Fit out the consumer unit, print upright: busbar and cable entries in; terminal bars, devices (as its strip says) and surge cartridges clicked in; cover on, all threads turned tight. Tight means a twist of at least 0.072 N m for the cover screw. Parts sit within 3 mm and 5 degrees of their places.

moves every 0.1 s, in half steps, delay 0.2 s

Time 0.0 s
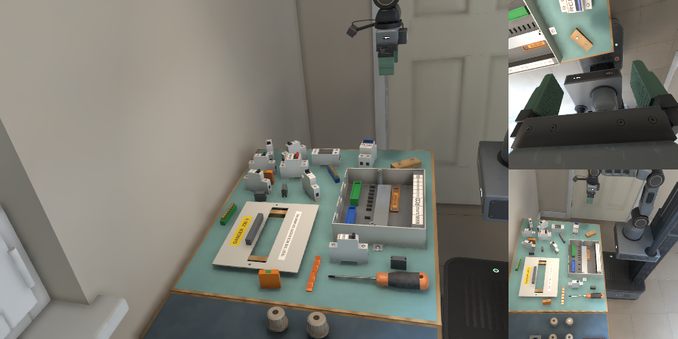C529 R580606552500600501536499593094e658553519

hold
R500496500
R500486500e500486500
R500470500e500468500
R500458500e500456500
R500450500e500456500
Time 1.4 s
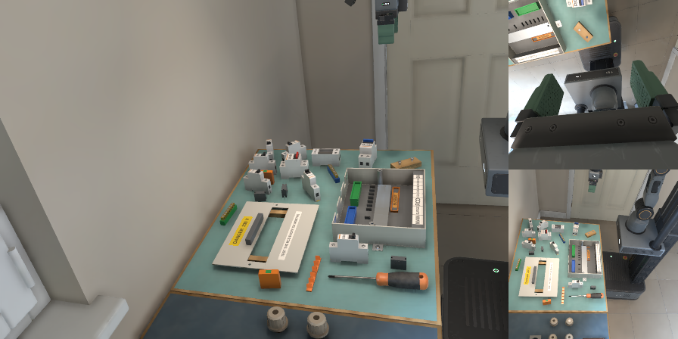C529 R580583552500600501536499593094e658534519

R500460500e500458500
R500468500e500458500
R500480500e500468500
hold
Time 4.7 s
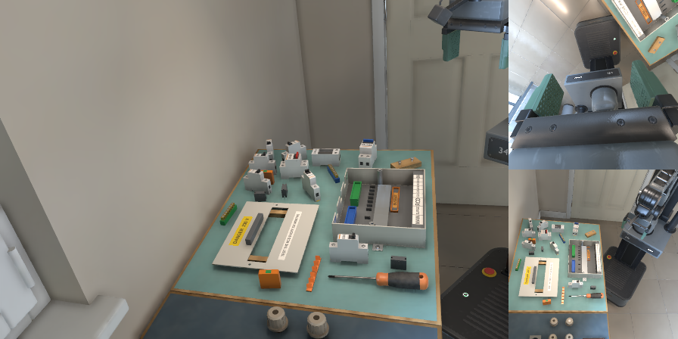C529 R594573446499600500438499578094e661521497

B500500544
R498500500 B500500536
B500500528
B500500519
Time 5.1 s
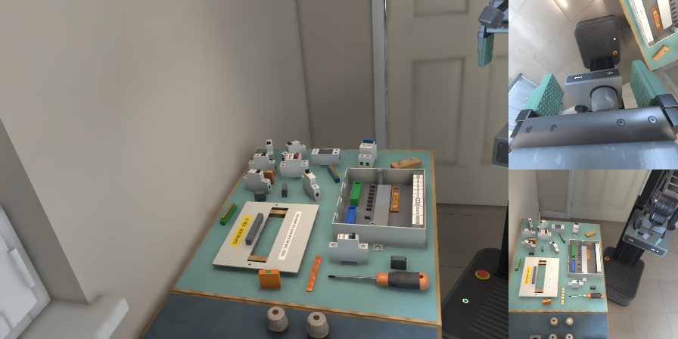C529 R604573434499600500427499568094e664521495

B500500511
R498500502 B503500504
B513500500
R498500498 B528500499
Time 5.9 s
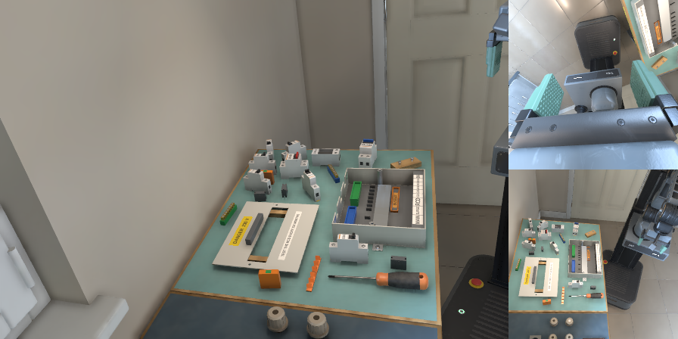C529 R599573420499600500424499565094e658521486

B543500500
B529500500
hold
B502500494
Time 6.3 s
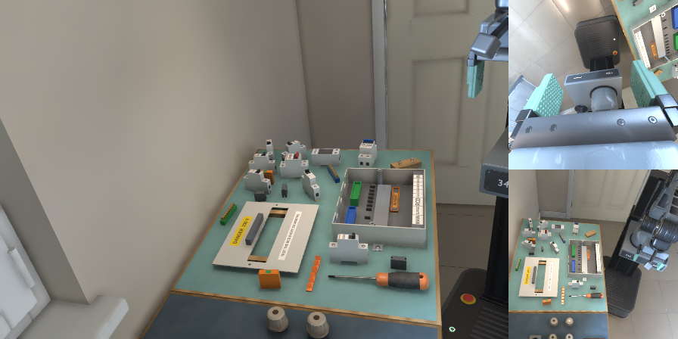C529 R586574404500600500424499565094e644521469

B499500482
B500500468
B500500455
R498500502 B500500445
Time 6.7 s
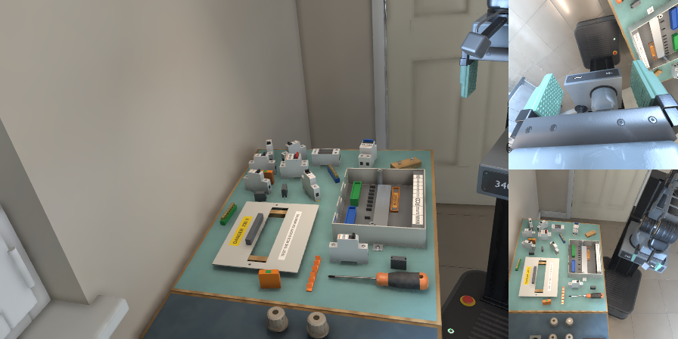C529 R583573406499600500426499567094e642521467

B500500436
B500500430
B500500425
R500500502 B500500422
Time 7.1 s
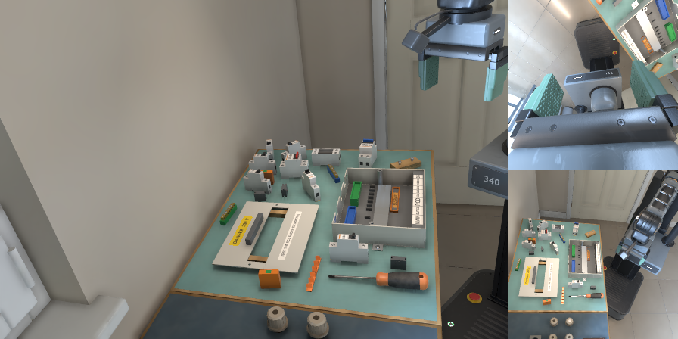C529 R570573420499600500438499579094e639521469

B500500422
B500500424
B500500428
B500500435
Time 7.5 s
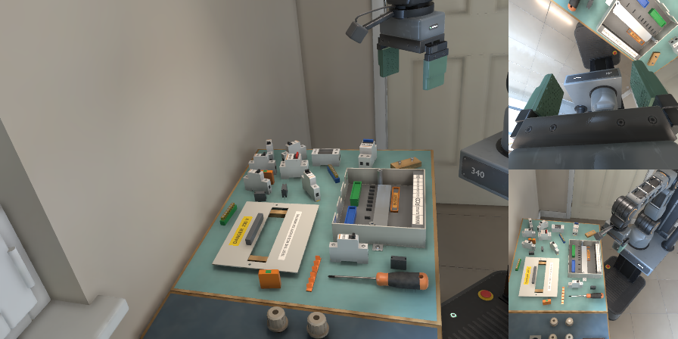C529 R558573441500600500458500591094e636521474

B500500444
B500500454
R500500498 B500500466
B500500479
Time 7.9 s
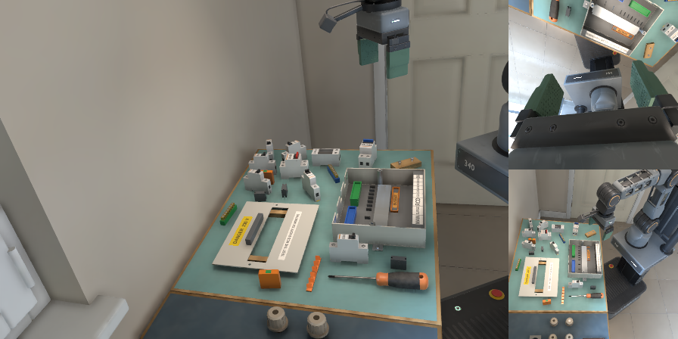C529 R552573460500600500475500597094e635521478

B500500491
R502500498
hold
hold
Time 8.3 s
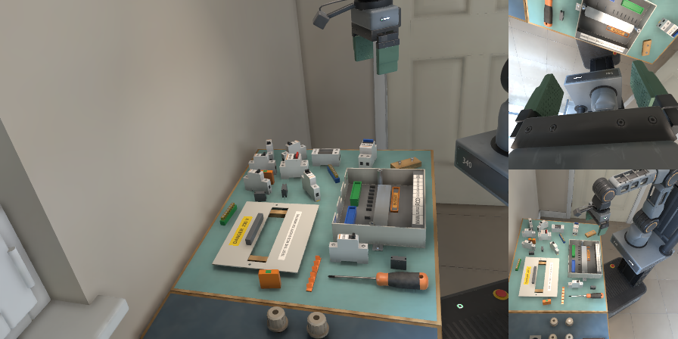C529 R551573466500600500480500598094e634521480

hold
R487528492500490500460
R472560481500480500460
R458588473500472500460
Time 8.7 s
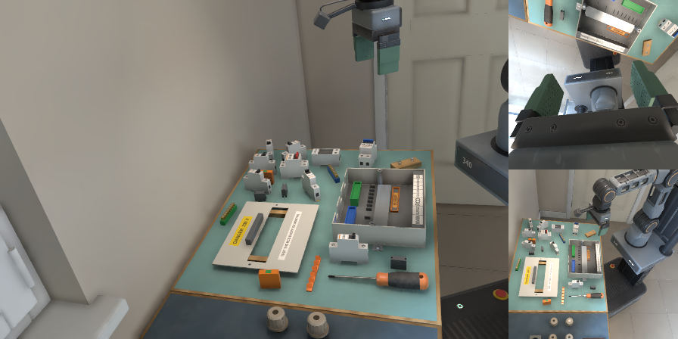C529 R551574465499600500480499598094e634521480

R454600469500466500500
R451604466500464500460
R449606466498466500460
R449606466498466502460
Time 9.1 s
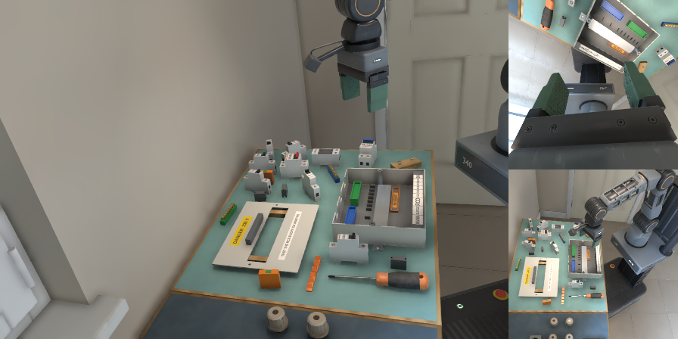C529 R542593459500600501458499591073e624523477

R450606468500464502500
R449606466500464502500
R449608466498466500500
R449606466498468500500
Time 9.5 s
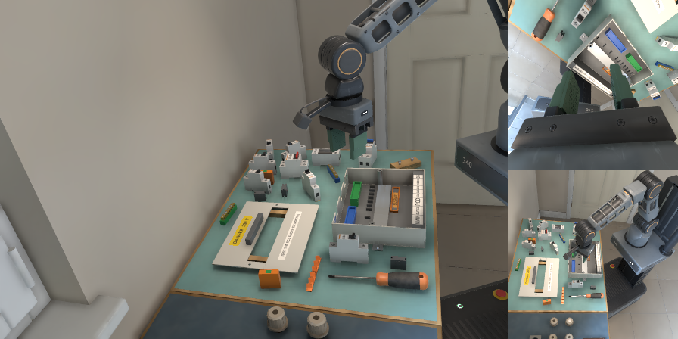C529 R531616452500600501436500577040e608529472

R450606468500466502500
R450604468500466502500
R449606466498466502500
R447606466498468500500
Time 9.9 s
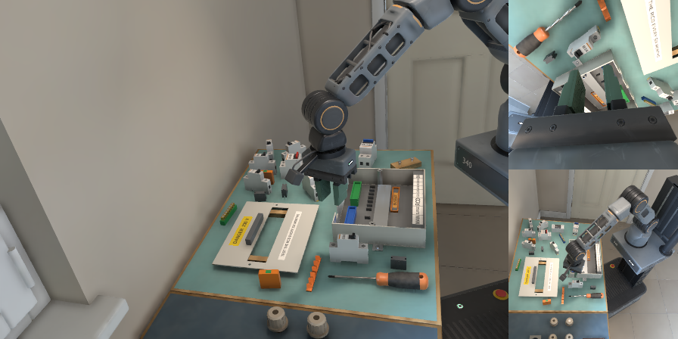C529 R521638445500600500419500559028e591541466

R452600468500470500500
R460584473500474502500
R469562480500480502500
R483532490498490502500
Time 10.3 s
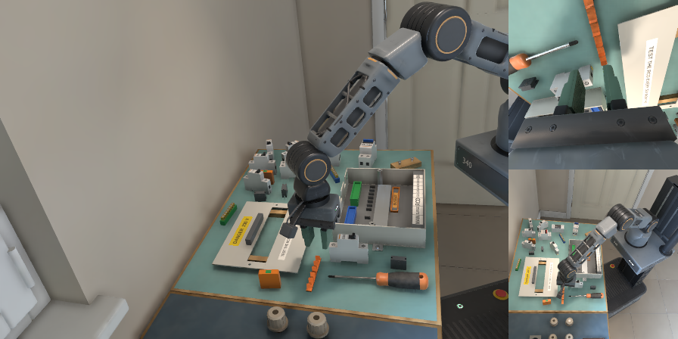C529 R510660439501600500408501539028e577560460

hold
hold
hold
hold
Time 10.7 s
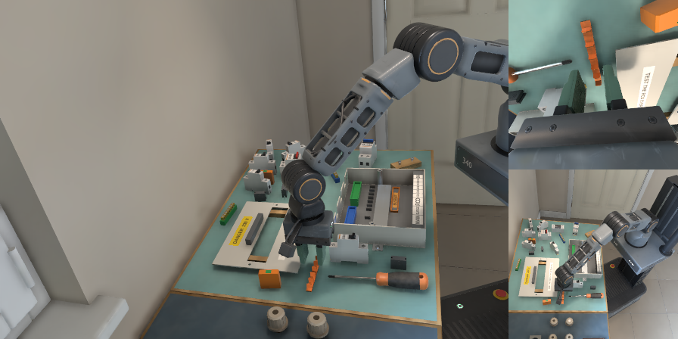C529 R507666437500600500406500533028e574568458

hold
R498514496502498500500
R495530493502496500500
R495540493
R498536498
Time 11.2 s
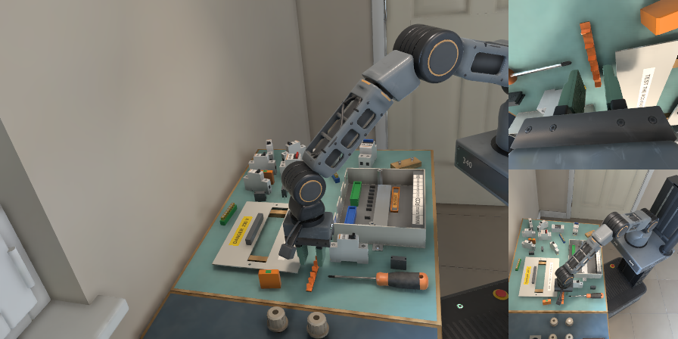C529 R507668436500600501405500532028e573569458

R500522500
hold
hold
R500500502500500500496
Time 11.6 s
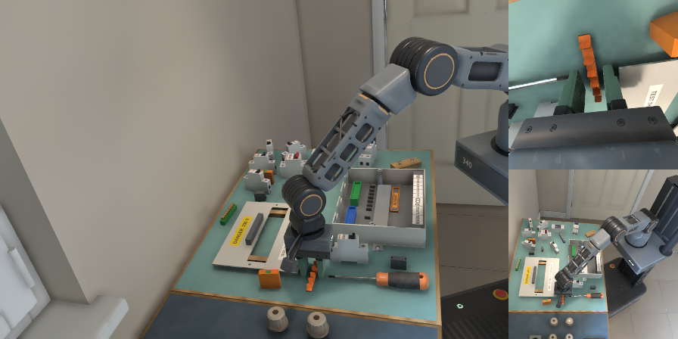C529 R507674435500600501405500532028e571574457

hold
hold
hold
R500498500500500500496
hold
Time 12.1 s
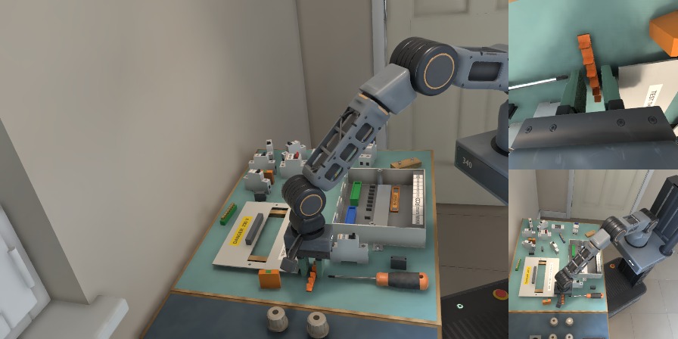C529 R507674436500600501405500532024e571574457

R500500500500500500496
hold
R500500500500500500496
hold
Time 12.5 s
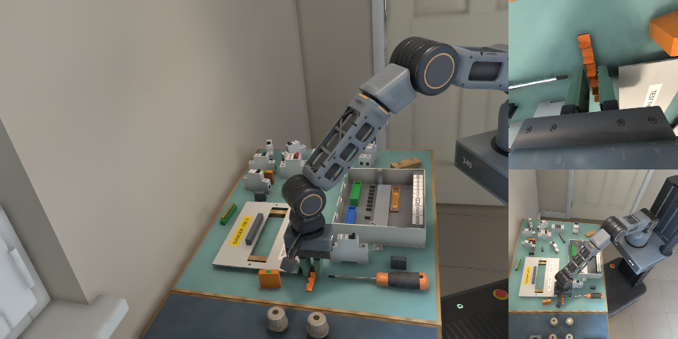C529 R507674436500600501405500532016e571574457

R500500500500500500497
hold
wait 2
R500462500500500500497
R505424505
